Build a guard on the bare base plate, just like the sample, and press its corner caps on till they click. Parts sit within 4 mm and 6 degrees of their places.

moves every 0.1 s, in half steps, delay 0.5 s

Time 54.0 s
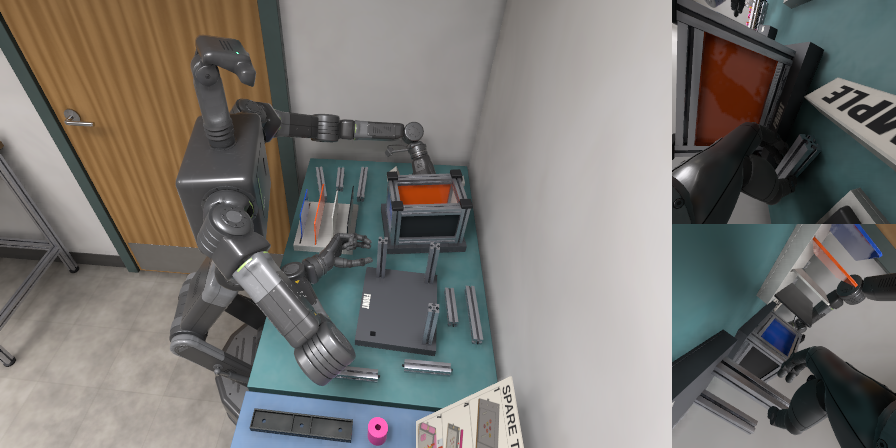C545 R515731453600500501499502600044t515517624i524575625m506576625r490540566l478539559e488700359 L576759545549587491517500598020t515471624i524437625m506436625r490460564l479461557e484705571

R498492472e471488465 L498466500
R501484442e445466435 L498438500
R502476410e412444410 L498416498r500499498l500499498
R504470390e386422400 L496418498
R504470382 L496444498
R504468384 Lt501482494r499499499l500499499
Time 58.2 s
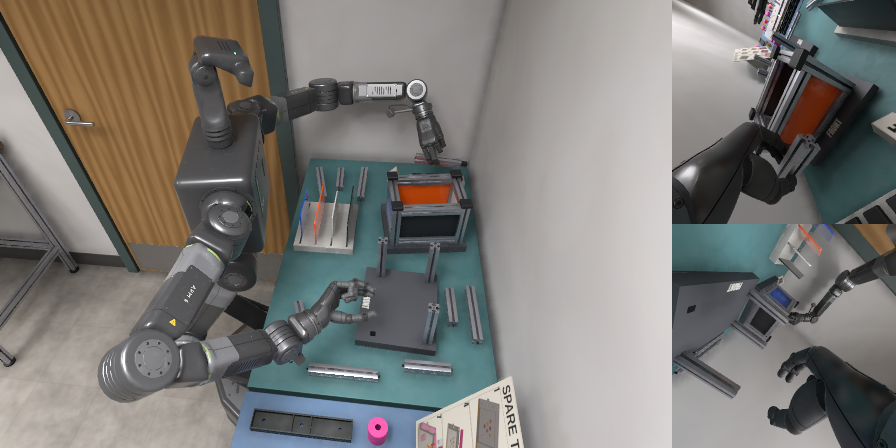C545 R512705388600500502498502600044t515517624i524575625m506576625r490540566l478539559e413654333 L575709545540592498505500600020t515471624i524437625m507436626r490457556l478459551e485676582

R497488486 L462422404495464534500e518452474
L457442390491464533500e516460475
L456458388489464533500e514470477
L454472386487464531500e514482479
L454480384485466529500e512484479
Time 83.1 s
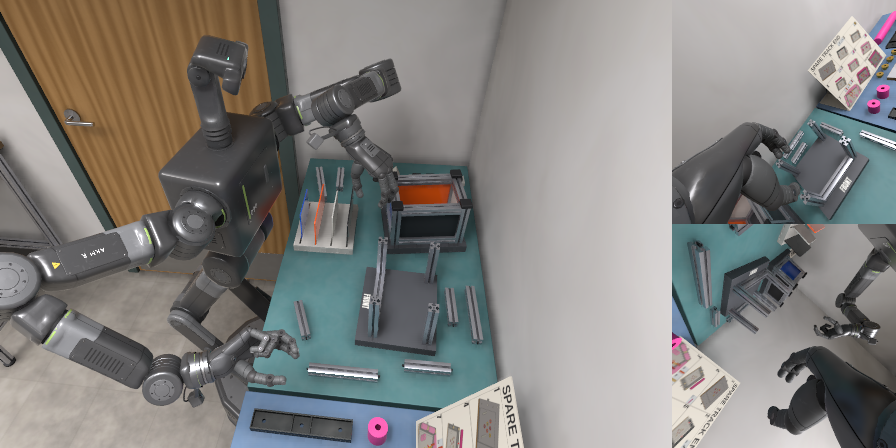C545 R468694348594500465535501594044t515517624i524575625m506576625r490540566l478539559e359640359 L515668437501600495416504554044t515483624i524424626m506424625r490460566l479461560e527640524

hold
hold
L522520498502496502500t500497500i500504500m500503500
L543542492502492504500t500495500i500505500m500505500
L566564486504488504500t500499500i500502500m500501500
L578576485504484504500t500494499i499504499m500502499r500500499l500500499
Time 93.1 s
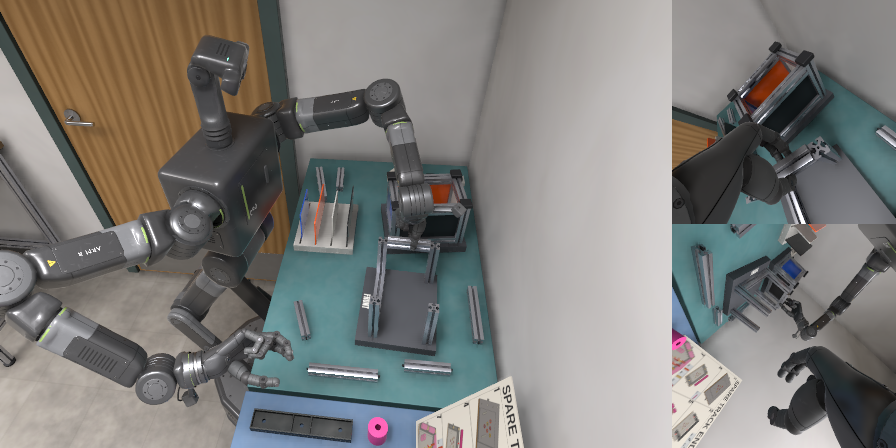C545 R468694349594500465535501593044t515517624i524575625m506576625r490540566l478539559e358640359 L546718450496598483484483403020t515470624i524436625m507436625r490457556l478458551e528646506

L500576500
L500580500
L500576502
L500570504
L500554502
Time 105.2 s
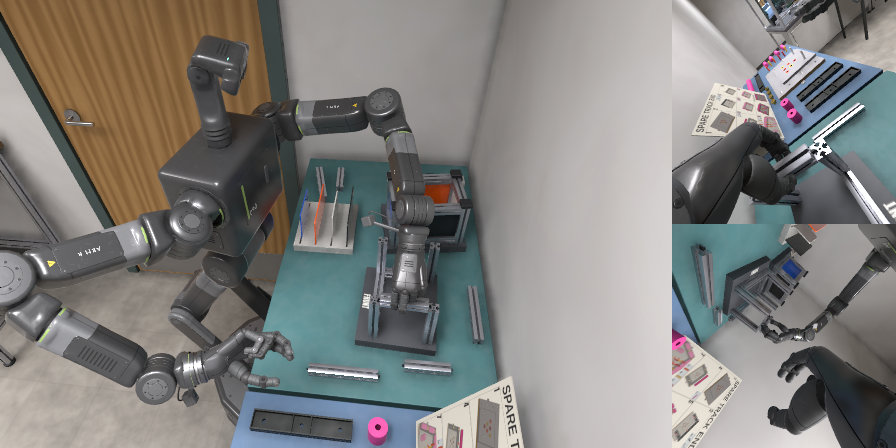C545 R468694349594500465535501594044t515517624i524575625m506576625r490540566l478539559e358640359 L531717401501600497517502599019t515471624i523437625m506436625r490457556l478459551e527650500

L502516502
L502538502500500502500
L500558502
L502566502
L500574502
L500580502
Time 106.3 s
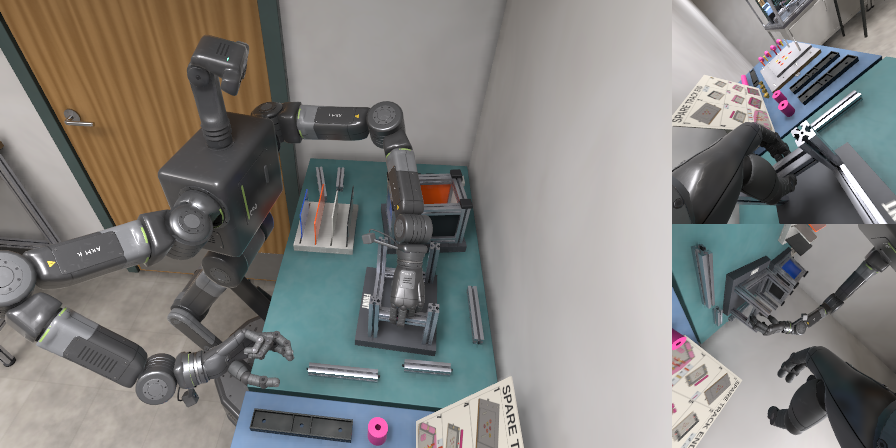C545 R468694349594500465535501593044t515517624i524575625m506576625r490540566l478539559e358640359 L531738401500600498517502599019t515471624i523437625m506436625r490457556l478459551e528662498

L500516502
L500508502
L500506502
hold
hold
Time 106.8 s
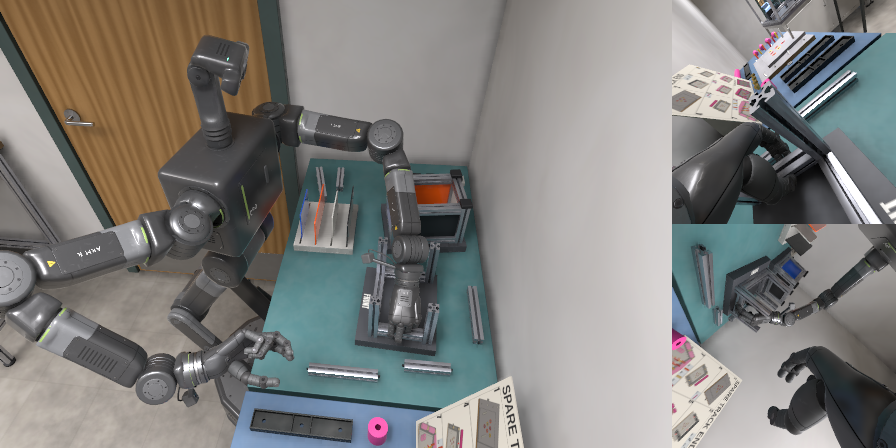C545 R468694349594500465535501593044t515517624i524575625m506576625r490540566l478539559e358640359 L531751401500600497517503599019t515471624i523437625m506436625r490457556l478459551e528670496

L502498502t501487497i499507498m499507497
L502496502t500496499i500502499m500503499
L502494502t500501500i500499500m500499500
L500490502t500501500
L500470502t500501500i500498500m500498500e502484502
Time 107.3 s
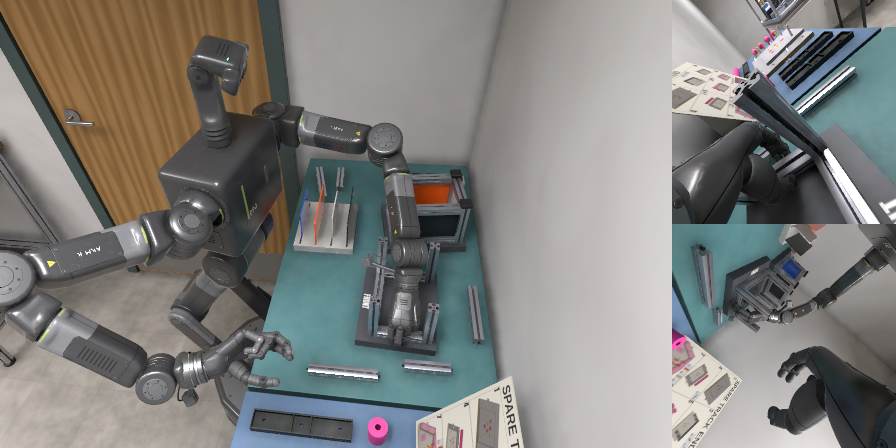C545 R468694349594500465535501593044t515517624i524575625m506576625r490540566l478539559e358640359 L531752401501600497517503599019t515471624i523437625m506437625r490457556l478459551e528671495

L500444502t500502500i500498500m500498500e503466508
L502412502t500505500i500494500m500493500r500501501l500501501e503446510
L500394502t500511500i500489500m500488500r500503503l501502503e503438514
L502378500t500512500i500487500m500487500r500502506l500502505
L500378502i500490500m500491500
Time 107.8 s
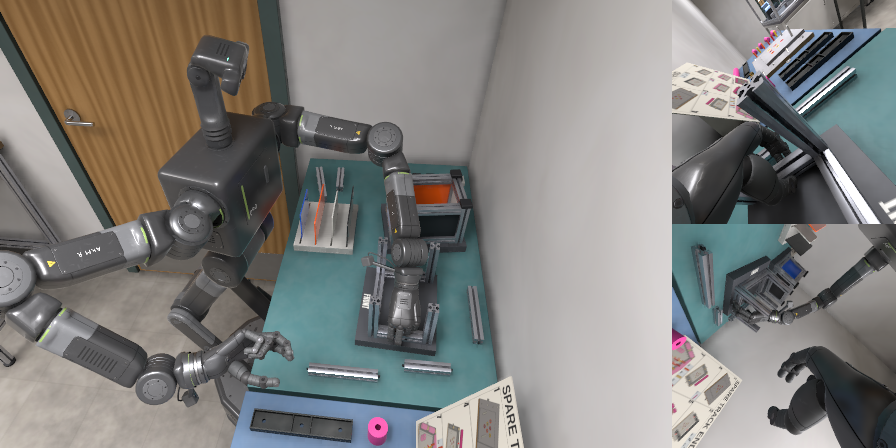C545 R468694349594500465535501594044t515517624i524575625m506576625r490540566l478539559e358640359 L531748401501600497517503599024t515474624i524435625m506434625r490457556l478459551e528670496

L500372500r500500503
L502374502r500500502l501500502
L500384502r500500502
L502394502r500500502l501500502
L500414502r500500502l500500502
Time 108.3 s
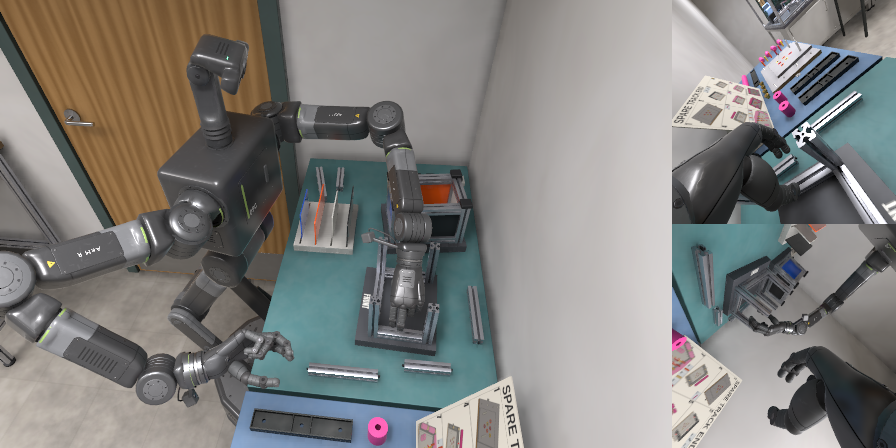C545 R468694349594500465535501594044t515517624i524575625m506576625r490540566l478539559e358640359 L531723401501600497517503599050t515486624i524421625m506421625r490460561l478461555e528654500

L502434502r500500502
L500462502
Lr500500501l500500501
hold
hold
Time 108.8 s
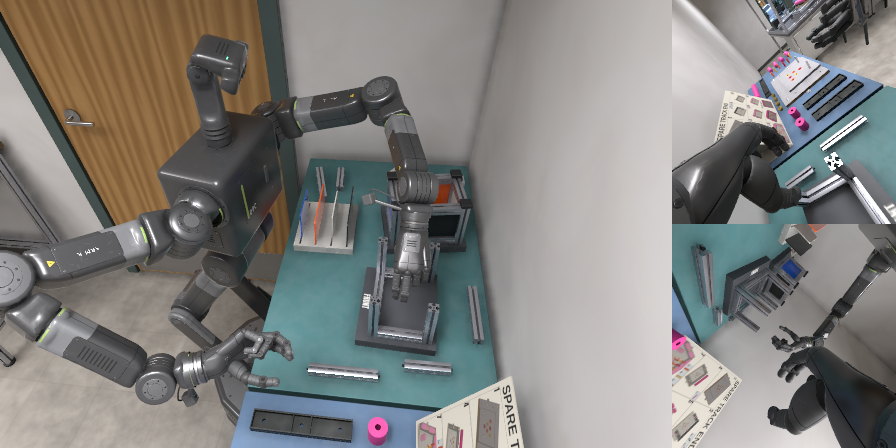C545 R468694349594500465535501594044t515517624i524575625m506576625r490540566l478539559e358640359 L531696401501600497517503599053t515487624i524419625m506419625r490460564l479461558e525640502

L502498502
hold
L498496498498502500500
L491494491496504502500
L481488482490508503500e499504492
L472480473482512504500e499502492
L463472465475516506500e499504492
L454462458469518507500e499504490
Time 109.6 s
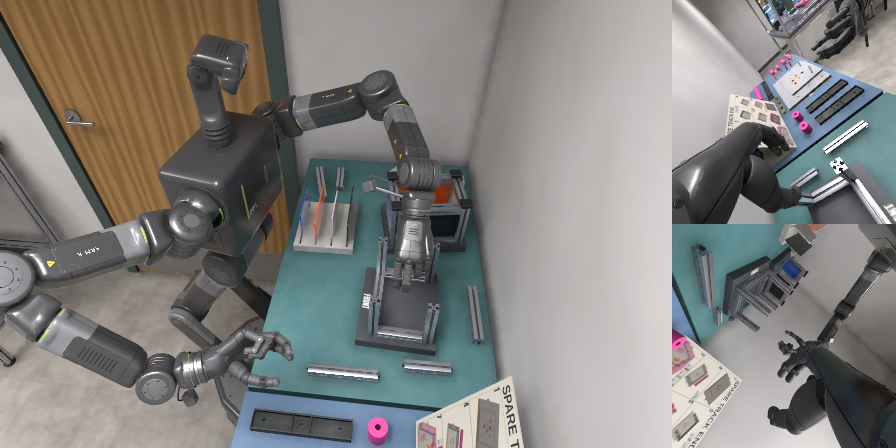C545 R468694349594500465535501594044t515517624i524575625m506576625r490540566l478539559e358640359 L531691401501600497517503599053t515487624i524419625m506419625r490460566l478461560e525638502

L448452449463520507500e499508488
L447442445457518506500e499508488
L447432441451514508500e499508486
L451426441449510508500e499510486
L457418442447504505500e499512484
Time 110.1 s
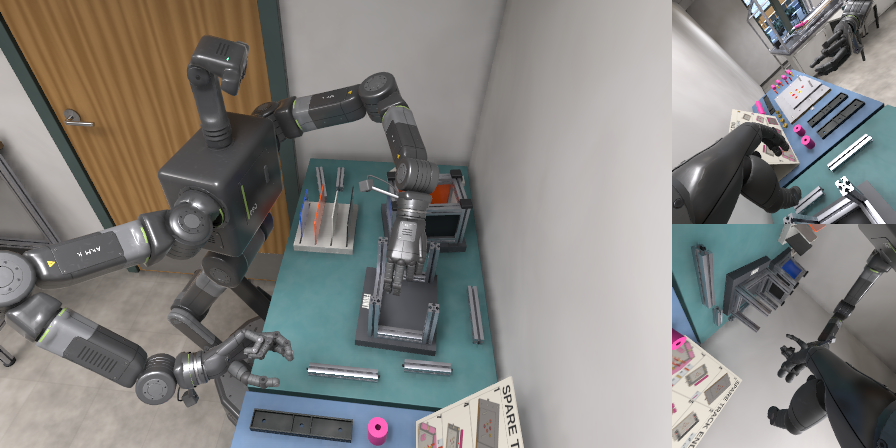C545 R468694349594500465535501593044t515517624i524575625m506576625r490540566l478539559e358640359 L524686393496599483526517595053t515487624i524419625m506419625r490460566l478461560e524639501

L467414445447496505500e500514482
L478414450449488506500e500516482
L492420455455480506500e498512482
L504432460463474505500e498516480
L513448467476468504500
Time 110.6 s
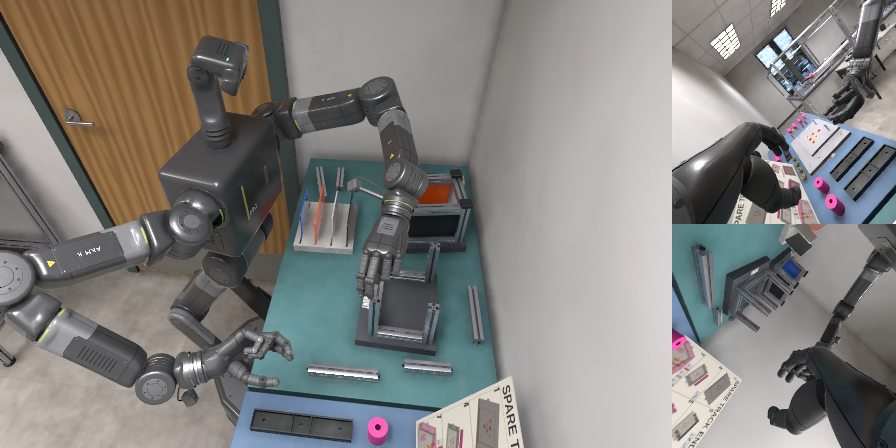C545 R468694349594500465535501593044t515517624i524575625m506576625r490540566l478539559e358640359 L510669377487584448536553577053t515487624i524419625m506419625r490460566l478461560e524641497

L518470476488464503500e498518478
L522490482500464502500e498520480
L522530484516466497500e494518473
L519572486533468495500e489512465
L514588495543472496500e487508463
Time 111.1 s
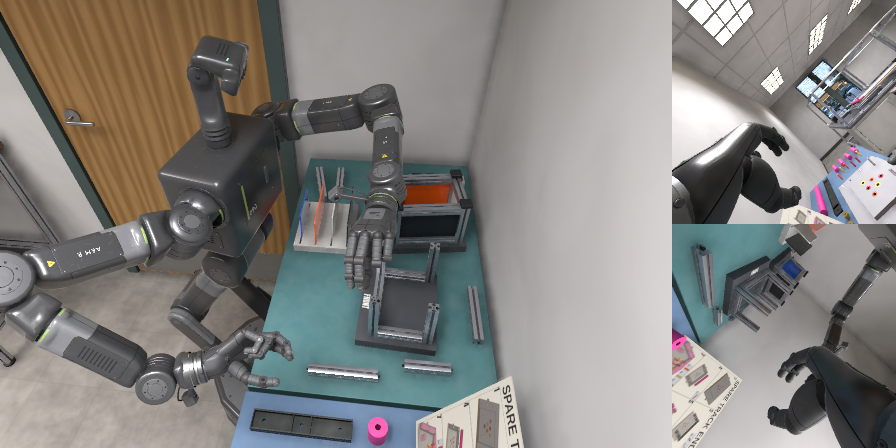C545 R468694349594500465535501593044t515517624i524575625m506576625r490540566l478539559e358640359 L507649364495558419524579556053t515487624i524419625m506419625r490460566l478461560e524644493

L507578507546478504500e489506471
L498562518545486510500e488500475
L488558525545492512500e488498477
L477556530545500512500e488496479
L467550533545506514500e488496479
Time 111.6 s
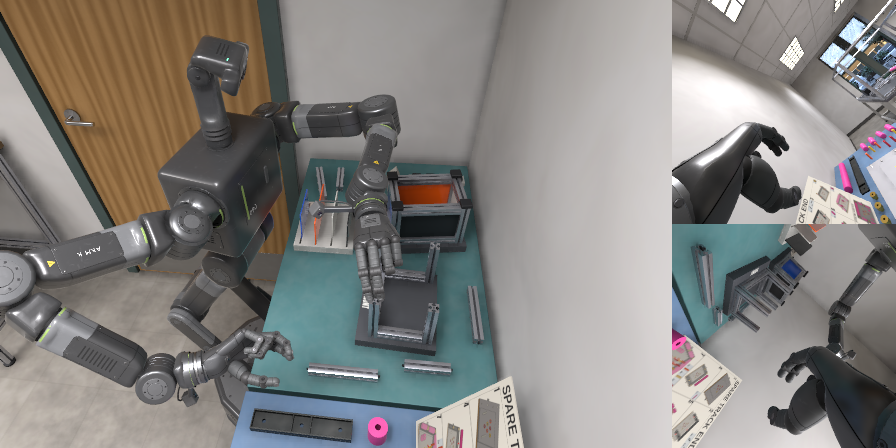C545 R468694349593500465535501593044t515517624i524575625m506576625r490540566l478539559e358640359 L513659359521570432505569573053t515487624i524419625m506419625r490460566l478461560e522647486

L461546537543510514500
L457536536537514511500
L456530538533516511500
L461522535529516511500
L465516531525516510500e491500485
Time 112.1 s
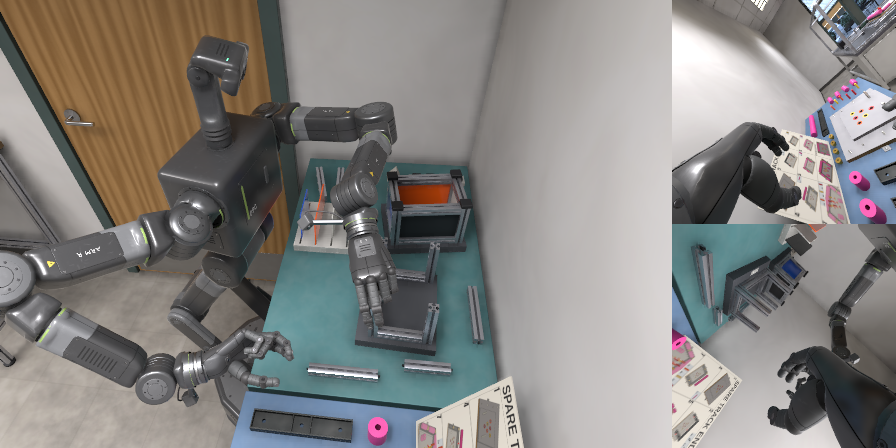C545 R468694349594500465535501593044t515517624i524575625m506576625r490540566l478539559e358640359 L510674365517591463495539592053t515487624i524419625m506419625r490460566l478461560e520647482

L472510526519514510500e491496485
L478506520515510507500e493496491
L485504515510508505500e495498492
hold
hold
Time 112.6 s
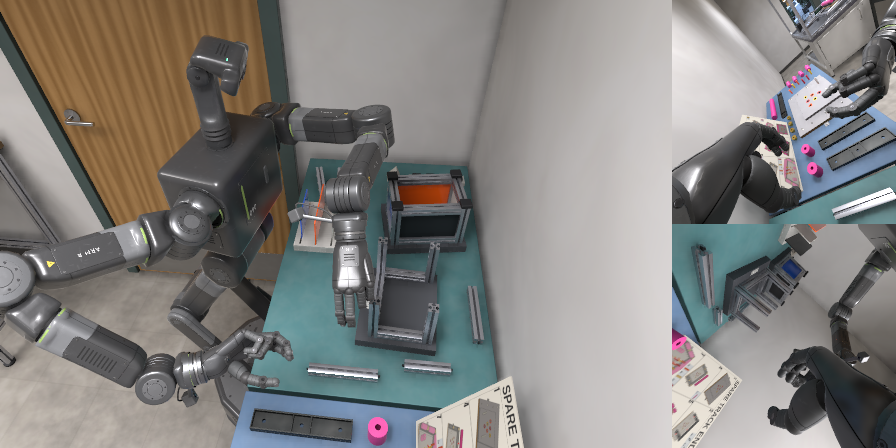C545 R468694349594500465535501594044t515517624i524575625m506576625r490540566l478539559e358640359 L499683375505599491505509599053t515487624i524419625m506419625r490460566l478461560e518648479

L502500502
hold
hold
L502526502e500502500
L502558502e504516500
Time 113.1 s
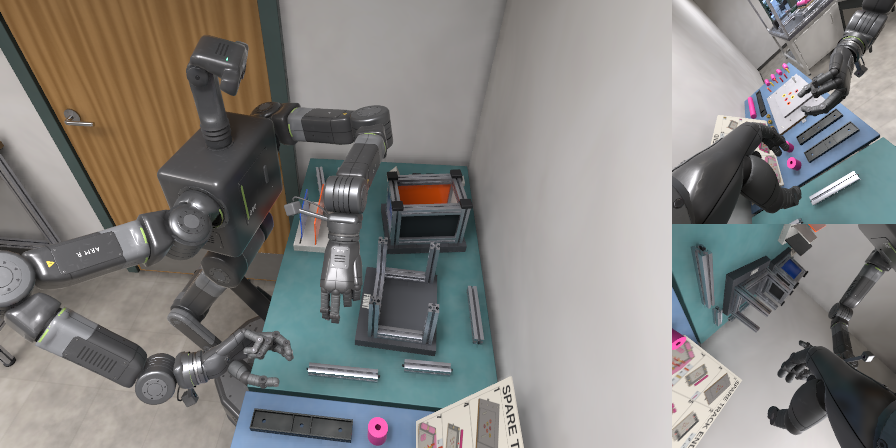C545 R468694349594500465535501593044t515517624i524575625m506576625r490540566l478539559e358640359 L494684379500600500513500599053t515487624i524419625m506419625r490460566l478461560e518647478

L502590504e508538497
L502608502e510552499
L502620502
L502624502e507584495
L502624502e503606494
L502622502e496620500
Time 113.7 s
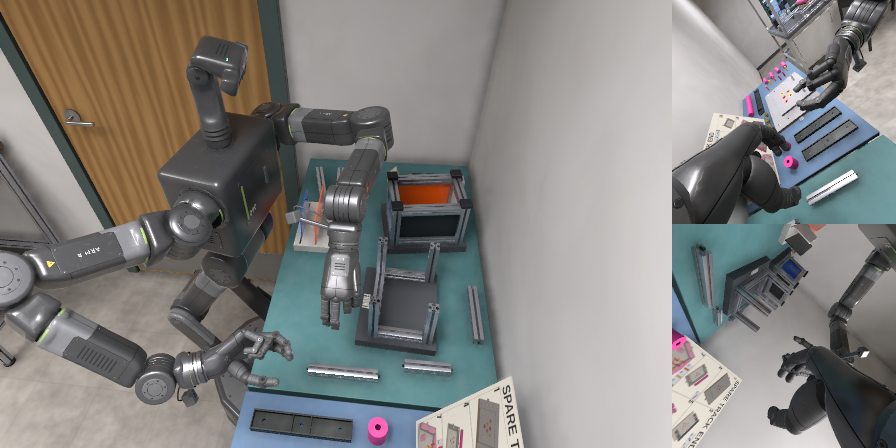C545 R468694349594500465535501594044t515517624i524575625m506576625r490540566l478539559e358640359 L494695379500600500513500599053t515487624i524419625m506419625r490460566l478461560e519651479

L502616502e488608499
L500606502e482598500
L500588502e482576500
L500566502
L502536502
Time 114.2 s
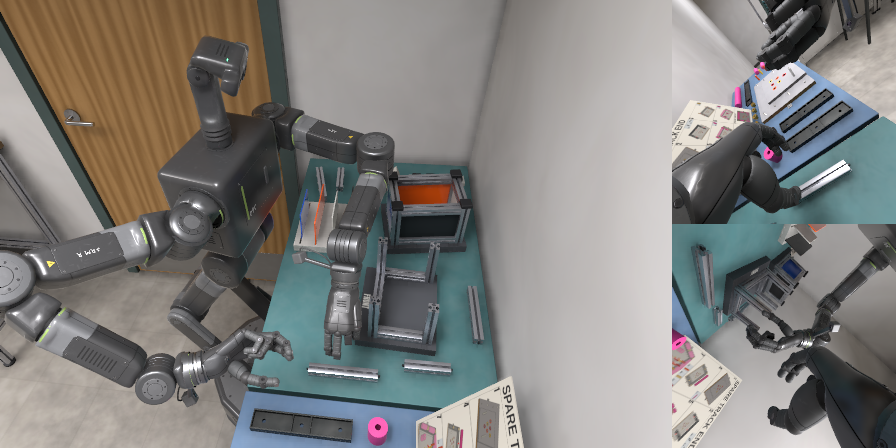C545 R468694349594500465535501593044t515517624i524575625m506576625r490540566l478539559e358640359 L494726379500600500513500599053t515487624i524419625m506419625r490460566l478461560e520673478

hold
hold
hold
hold
L502520502t500497500i500503500m500503500e490524497
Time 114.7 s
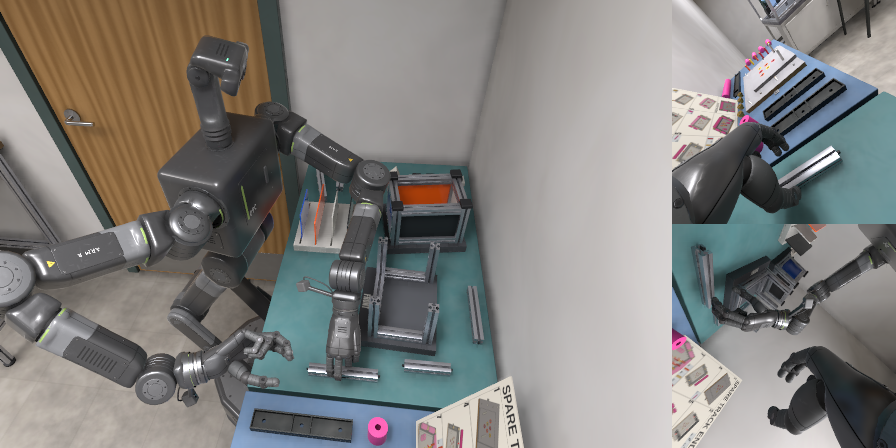C545 R468694349594500465535501594044t515517624i524575625m506576625r490540566l478539559e358640359 L494747379500600500513500599053t515487624i524419625m506419625r490460566l478461560e517690479

L502542502t500495500i500505500m500505500e482546500
L502554502i500505500m500505500e480548498
L502546500t500496500i500505500m500505500
L502536502t500496500i500505500m500505500
L500522502t500496500i500504500m500505500
Lt500496500i500504500m500505500
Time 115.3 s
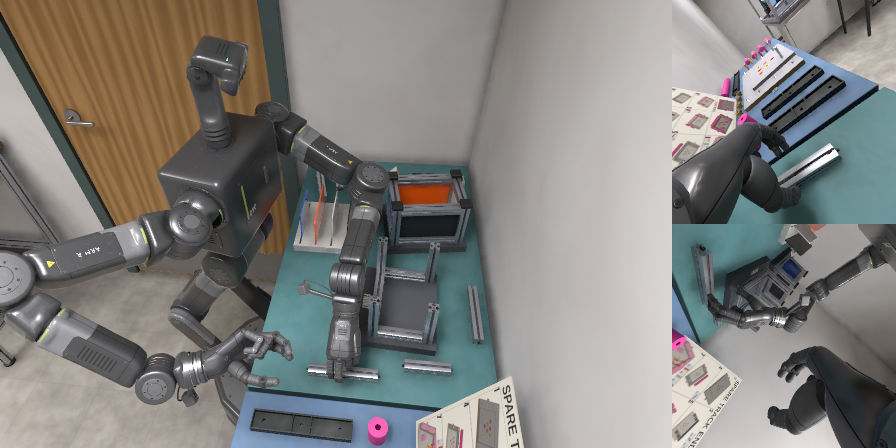C545 R468694349594500465535501594044t515517624i524575625m506576625r490540566l478539559e358640359 L494752379500600500512500599046t515484624i524423625m506423625r490460566l478461560e515695479

Lt500496500i500504500m500505500
L502498500t500496500i500504500m500505500
Lt500496500i500504500m500505500
Lt500496500i500504500m500505500
Lt500496500i500504500m500505500
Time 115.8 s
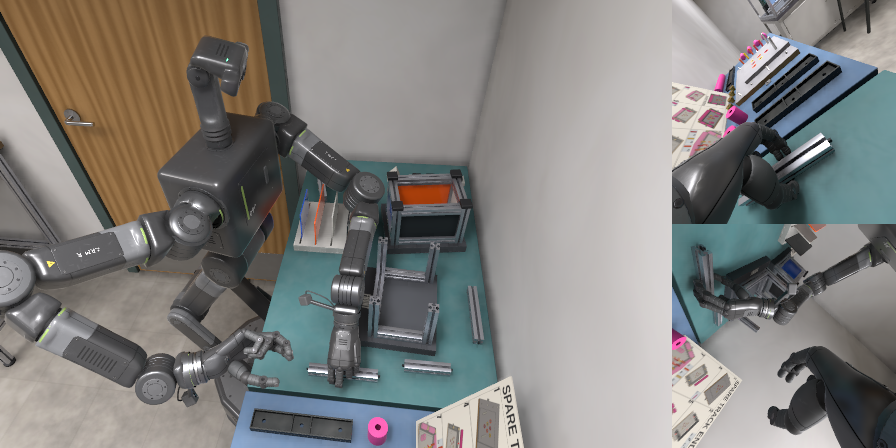C545 R468694349594500465535501594044t515517624i524575625m506576625r490540566l478539559e358640359 L494759379500600500513500599035t515479624i524429625m506430625r490460566l478461560e513700479

Lt500496500i500504500m500500499
Lt500501500i500504500m500499499
Lt500499500i499500500m500502500
Lt501491498i499503499m500506499r500500499l501500499
Lt502483495i499506498m500509497r500500497l501500497
